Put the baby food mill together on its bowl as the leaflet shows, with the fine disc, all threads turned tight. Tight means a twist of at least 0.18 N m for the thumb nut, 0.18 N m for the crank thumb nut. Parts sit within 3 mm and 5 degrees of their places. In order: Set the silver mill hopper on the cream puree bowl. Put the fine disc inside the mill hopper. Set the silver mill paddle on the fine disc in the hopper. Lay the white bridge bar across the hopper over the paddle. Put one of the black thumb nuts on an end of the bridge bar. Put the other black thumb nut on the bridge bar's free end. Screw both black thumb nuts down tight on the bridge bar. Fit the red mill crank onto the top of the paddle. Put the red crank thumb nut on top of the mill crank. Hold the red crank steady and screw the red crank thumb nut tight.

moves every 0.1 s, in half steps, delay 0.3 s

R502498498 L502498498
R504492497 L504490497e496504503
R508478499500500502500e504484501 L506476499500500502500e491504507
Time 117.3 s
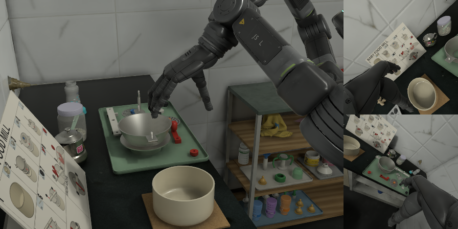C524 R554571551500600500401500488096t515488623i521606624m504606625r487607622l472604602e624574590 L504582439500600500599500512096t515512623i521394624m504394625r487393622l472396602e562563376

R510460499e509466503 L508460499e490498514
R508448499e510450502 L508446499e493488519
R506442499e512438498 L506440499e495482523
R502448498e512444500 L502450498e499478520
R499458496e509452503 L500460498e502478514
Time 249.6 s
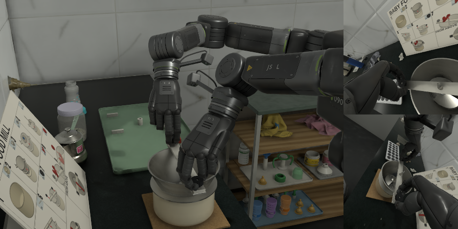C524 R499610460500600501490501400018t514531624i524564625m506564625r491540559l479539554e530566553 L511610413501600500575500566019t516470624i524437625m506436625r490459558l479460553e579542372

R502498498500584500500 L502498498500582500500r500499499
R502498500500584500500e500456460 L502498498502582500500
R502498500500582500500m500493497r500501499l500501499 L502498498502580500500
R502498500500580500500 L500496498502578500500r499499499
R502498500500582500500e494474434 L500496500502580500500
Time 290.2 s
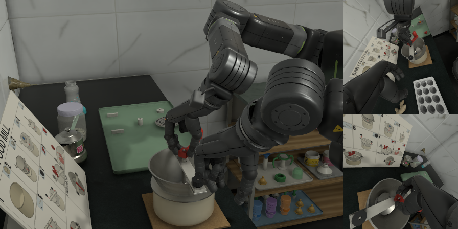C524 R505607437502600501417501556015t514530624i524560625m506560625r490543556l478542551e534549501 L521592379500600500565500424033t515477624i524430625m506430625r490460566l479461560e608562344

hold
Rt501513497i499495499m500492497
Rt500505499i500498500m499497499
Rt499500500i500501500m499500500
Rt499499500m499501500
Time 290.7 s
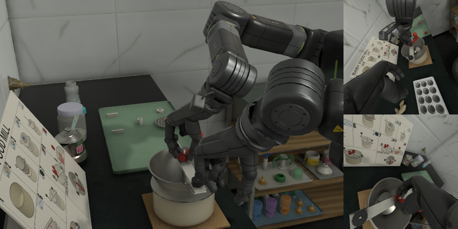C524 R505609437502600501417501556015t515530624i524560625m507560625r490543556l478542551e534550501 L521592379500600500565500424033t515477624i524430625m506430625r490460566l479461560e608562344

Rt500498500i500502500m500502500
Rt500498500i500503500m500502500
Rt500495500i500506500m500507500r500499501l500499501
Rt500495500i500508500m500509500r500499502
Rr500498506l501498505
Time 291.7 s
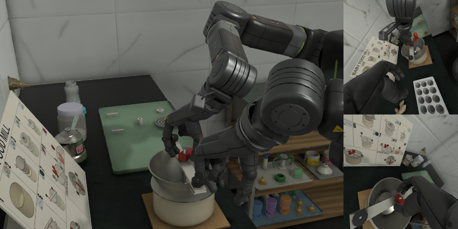C524 R505609437502600501417501556033t514522625i524571625m506571626r490541561l479540555e534550501 L521592379500600500565500424033t515477624i524430625m506430625r490460566l479461560e608562344

hold
Rr500501501
Rr500501501
R500492504r500501501
R500470504500496500500
R502446504500490500500
R504436510498482500500
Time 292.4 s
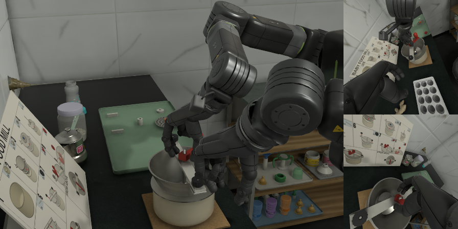C524 R505609437502600501417501556034t515523625i524571625m506571626r490540565l478539560e534550501 L521592379500600500565500424033t515477624i524430625m506430625r490460566l479461560e608562344

R506442522498474500500e500466540
R506470544500460500500e493472574
R510498566500446500500e485486608
R511520580500436500500
R513532584498432500500
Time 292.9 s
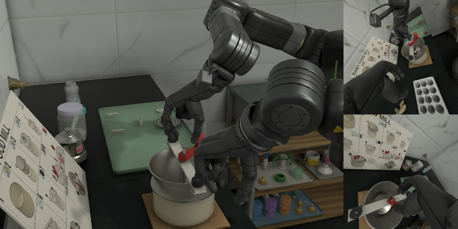C524 R505598438502600501412501548034t515523625i524571625m506571626r490540566l478539560e534543507 L521592378500600500565500424033t515477624i524430625m506430625r490460566l479461560e608562344

R515538584498432500500
R517540584500432500500
R515540582500432500500e523542638
R513538584500434500500e537544636
R513538584500432500500e547550626
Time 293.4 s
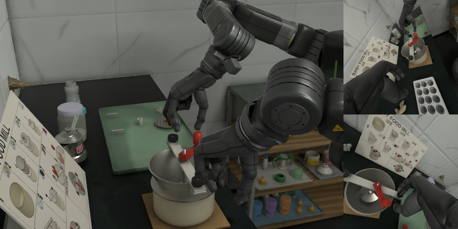C524 R508602458501600501400501490033t516523625i524571625m506571626r490540566l478539560e532546540 L521592379500600500565500424033t516477624i524430625m506430625r490460566l479461560e608562344

R515538586500432498500e557552618
R515540588498432498500e565552606
R515548588498434500500e567548592
R511554580498446502500
R508558568500462500500
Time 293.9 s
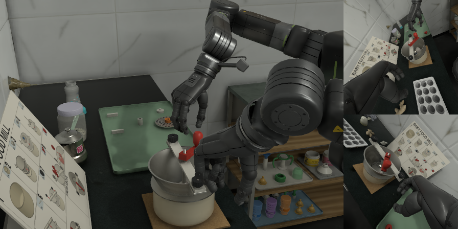C524 R511612478500600501421501439033t515523625i524571625m506571626r490540566l478539560e542558574 L521592379500600500565500424033t515477624i524430625m506430625r490460566l479461560e608563344

R508550548500480500500
R506538532
R504520516
hold
hold
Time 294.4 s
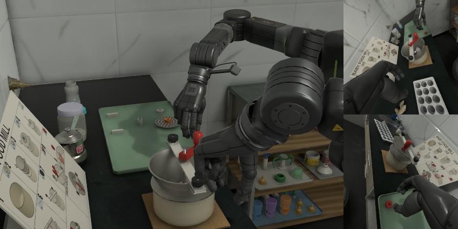C524 R514627499500600500458500409033t515523625i524571625m506571626r490540566l478539560e556569591 L521592379500600500565500424033t515477624i524430625m506430625r490460566l479461560e608562344

hold
hold
hold
R502498498
hold
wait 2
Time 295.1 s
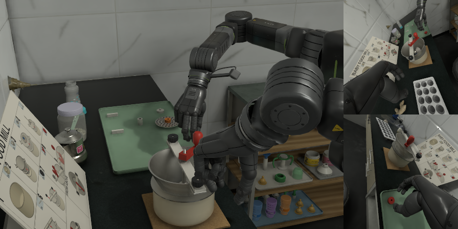C524 R515629501500600500458500409033t515523625i524571625m506571626r490540566l478539560e558570592 L521592379500600500565500424033t515477624i524430625m506430625r490460566l479461560e608562344

R502516500
R500536500
R500550500
R502552500
R502542502
R502528502
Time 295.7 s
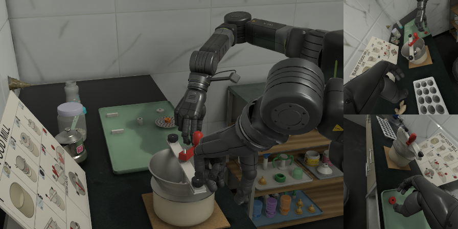C524 R514633500500600500458500409033t515523625i524571625m506571626r490540566l478539560e557571592 L521592379500600500565500424033t515477624i524430625m506430625r490460566l479461560e608562344

R502514500
hold
hold
hold
Rt500506500i500495500m500494500 Lt500495500i500504500m500504500
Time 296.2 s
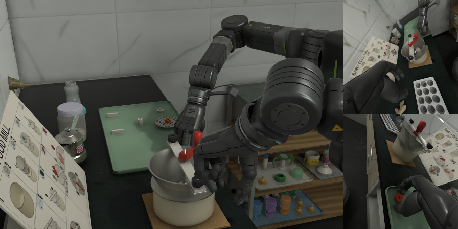C524 R514643500500600500458500409033t515523625i524571625m506571626r490540566l478539560e555574591 L521592379500600500565500424033t515477624i524430625m506430625r490460566l479461560e608562344

Ri500490500
Rt500506500i500495500m500494500 Li500504500m500504500
Rt500506500i500495500m500494500 Lt499496500i500504500m500504500
Rt500504499i499499499m500498499 Lt499496500i500504500m500504500
Rt500508498i499497499m500498499r500500498l501500498 Lt500496500i500504500m500504500
Rt501512496i499495498m500497497r500500497 Lt500498499i499501500m500501500r500500499
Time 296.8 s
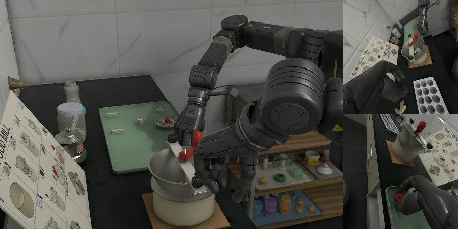C524 R514643500500600500458500409022t515527625i524564626m506565626r490540566l478539560e555574591 L521592379500600500565500424024t516472624i524434625m506434625r490460566l479461560e608562344

Rm500496498l501500497 Lt501493498i499503499m500503499r500500497l500500498
Ri499493498m500494498r500500497 Lt500499500i500501500m500500501r500501500l500501500
Rr500500497l501500497 Lt500497500i500502500m500502500r500500499l500500499
Lt500494499i500503499m500503499r500499498l500500498
Rr500500497l500500498 Lt500502501i500499500m500499500r500500501l500500501
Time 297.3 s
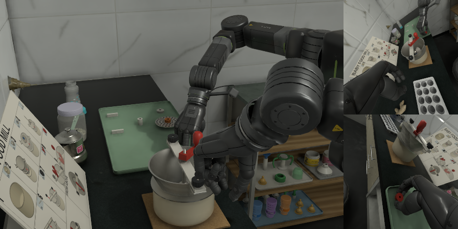C524 R514643500500600500458500409018t515530624i524564625m506564625r490540563l479539557e555574591 L521592379500600500565500424012t516466623i523439625m506439624r490460565l479461559e608562344

R502490502m500496498l500500498 L504498508502504506500m500498501r500500502
R502480502 L508500522508508514500i500498501m500498501
R502462500r499501498l500501498e502484500 L512504534512512520500
R502444500 L512506540514514524500
R502430498502498500500 L512506542514514526500
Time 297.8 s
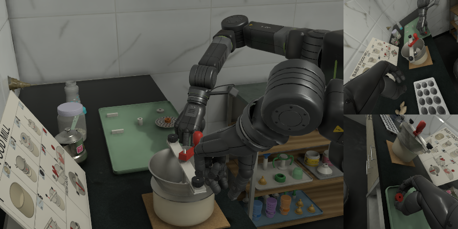C524 R514642500500600500458500409018t515530624i524564625m506563625r491540559l479539553e556574591 L521592380497600501563503423013t515467624i523439625m506438625r490460566l479461560e608563344

R502424494502494500500r500501499l500501499 L512506544514514526500
R500424482500484500500 L512506542516514528500
R496426466500470500500 L512508542516516526500
R494430452500460498500m500496499r500502499l500501499 L510508542516516526500
R492440446500454498500e450470446 L508508544516516526500
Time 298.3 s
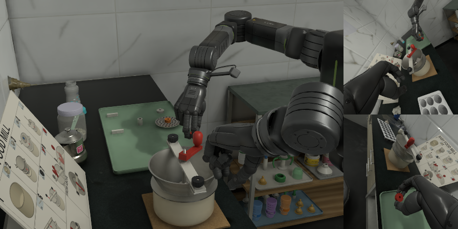C524 R514626499499600500461500408018t515530624i524564625m506563624r490541557l478541552e557570592 L523594391476596515550526417014t515468625i523439625m506438625r490460566l479461560e615569341

R492448444500452500500e452476442 L510510542516514526500
R494448442500452500500e450480434 L512508542514516528500
R496450444500452500500 L512508544514516528500
R496448444500450500500 L510508544516516526500
R494452442500450500500 L510508544516514526500
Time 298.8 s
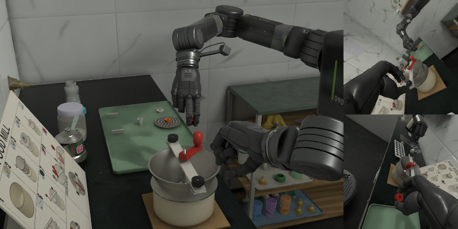C524 R512610486500600500499500400018t515530624i524564625m506563625r490543556l478542550e546563581 L525596403458584533530547417014t515468625i523439625m506438625r490460566l479461560e621576340

R492454438500452500500 L508508544514514526500
R492460432500454500500 L510510544514516526500e492554510
R492466428500456500500e467484394 L510510544516516526500e488566516
R491476424500460500500e475486392 L508510544516514526500e488570520
R493484424498468502500 L506506540514512524500e488570524
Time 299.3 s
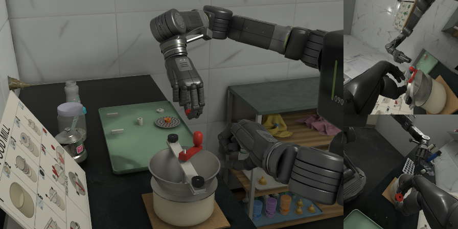C524 R510599472500600501539500408018t515530624i524564625m506563625r490543556l478542550e534560560 L527598414446569548507561421014t515468625i523439625m506438625r490460566l479461560e622586340

R493494426498472502500 L504506538510510520500e484566526
R492496428500474500500 L500508536508508516500e482558526
R492500432500478500500 L496506532506506510500e480546524
R492502440500480502500 L492504526502504506500e480532522
R496510456500484502500 L492504524500502504500e480524518
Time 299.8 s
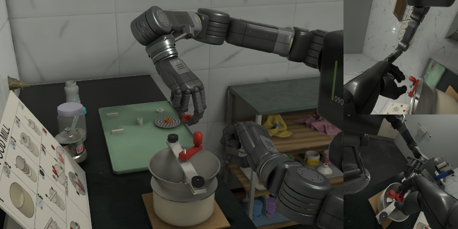C524 R507593450500600500569500428018t515530624i524564625m506563625r490543556l478542550e527558532 L528600426439548564482570431014t515468625i523439625m506438625r490460566l479461560e619603345

R498516472500490502500 L490504524e482520516
R500524488 L490504524e482518516
R500522498 L490500522e482514516
R502518502 L492502516e488512512
R502508502
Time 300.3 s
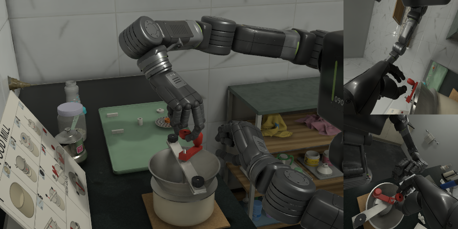C524 R505596437500600500579500439018t515530624i524564625m506563625r490543556l478542550e529559510 L525602432439544566478571433014t515468625i523439625m506438625r490460566l479461560e614612351

hold
Rt500510498
L502498504
hold
hold
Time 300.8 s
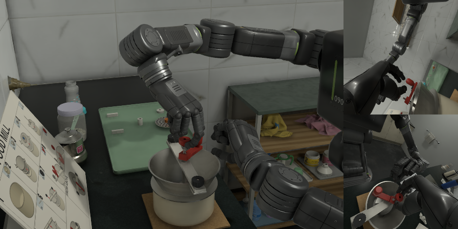C524 R505600437500600500579500439018t515530624i524564625m506563625r490543556l478542550e529561510 L524602435439544566478571433014t515468625i523439625m506438625r490460566l479461560e612614353

R500498506 L500498506
hold
hold
hold
R504504504
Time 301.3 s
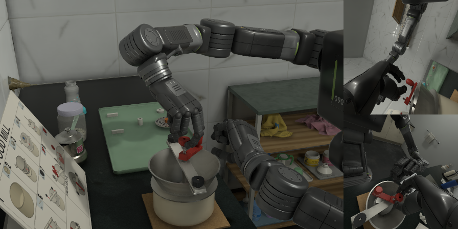C524 R505600437500600500579500438018t515530624i524563625m506563625r490543556l478542550e529561510 L524602435439544566478571433014t515468625i523439625m506438625r490460566l479461560e612614353

R504512506
R504516508
R502514504
R502506502
hold
hold
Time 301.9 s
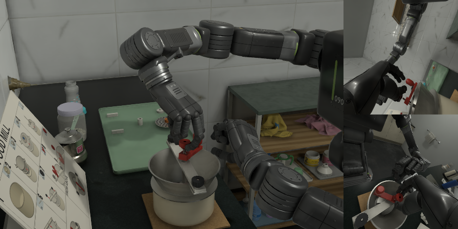C524 R505602438500600500579501438018t515530624i524563625m506563625r490543556l478542550e528562511 L524602435439544566478571433014t515468625i523439625m506438625r490460566l479461560e612614353

R502502502
R502504502
R502504504
hold
hold
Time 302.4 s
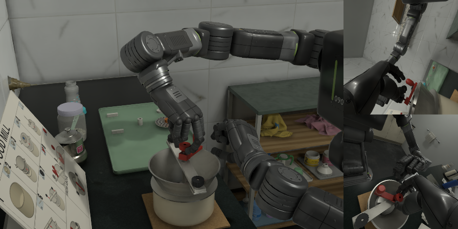C524 R506604437500600500579500438018t515530624i524563625m506563625r490543556l478542550e528563512 L524602435439544566478571433014t515468625i523439625m506438625r490460566l479461560e612614353

R502496502500502500500t501512496i499493498m500495498
Rt502513496
R502496504500502500500
hold
hold
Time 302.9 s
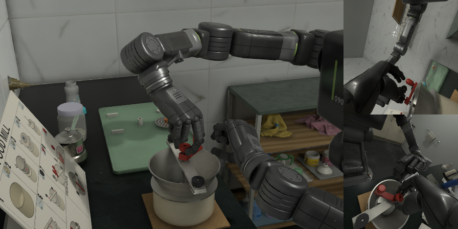C524 R506604437500600500579500438018t515530624i524563625m506563625r490543556l478542550e528563512 L524602435439544566478571433014t515468625i523439625m506438625r490460566l479461560e612614353

R502496502
hold
R502496502500504500500
R502496504500526500500
R502496504500554500500
R502496504498580500500e495480590
R502496504498596500500
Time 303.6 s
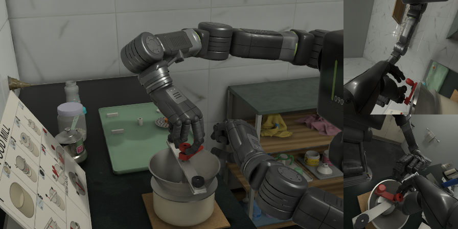C524 R506604437500600500577500437018t515530624i524563625m506563625r490543556l478542550e528563512 L524602435439544566478571433014t515468625i523439625m506438625r490460566l479461560e612614353

R502498504498600500500e511446578
R502498502498598500500e520424550 L502496502
R502496502500590500500
R502498502500582500500e534408500
R502496502500578502500
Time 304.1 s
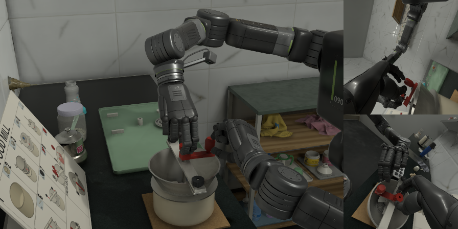C524 R506604438500600501517501402018t515530624i524563625m506563625r490543556l478542550e528556532 L524602435439544566478571433014t515468625i523439625m506438625r490460566l479461560e612614353

R502496502500578502500
R502496502500578502500
R502498502500578500500e540442442
R500498502500590500500e516482442 Lt499500500
R500498502500600500500e492518448
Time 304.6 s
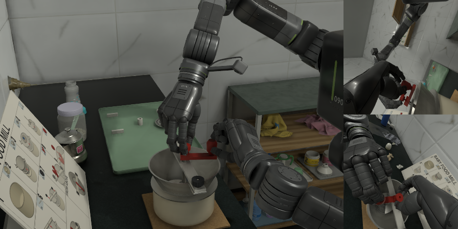C524 R506604438500600500445501417018t515530624i524563625m506563625r490543556l478542550e537532531 L524602435439544566478571433014t515468625i523439625m506438625r490460566l479461560e612615353

R500498502500604500500e486534436
R500498502500606500500e493532424
R502498502502608500500e501534410 Lt501500499
R504496502502608500500e495552414
R504498502500610500500e483584420
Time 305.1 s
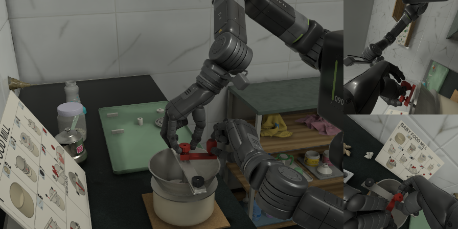C524 R505604438500600500401500484018t515530624i524563625m506563625r490543556l478542550e540529516 L524602435439544566478571433015t514468625i523439625m506438625r490460566l479461560e611615353

R504498502500606498500e483600426 Lt501499500
R502502504500588498500e490592438 Lt501498500i500501500m500502500l500500499
R504502506502568498500e508550450 Lt501495499i500503499m500503499r500500497l500500498
R504500506502550498500e520512458 Lt500497499i500502499l501500497
R504498504500534498500e520496470 Lr500500497
